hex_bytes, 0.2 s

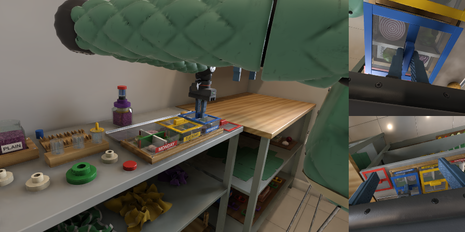R 241 55 688, 0 100 0, -69 0 -73, 110. L 128 245 856, 0 100 -1, -73 0 68, 15. Base. Camera 1164, 2 29 96, 100 -6 0

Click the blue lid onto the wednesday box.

8008008008008008000007FD7FC85D800800800FFF800800800
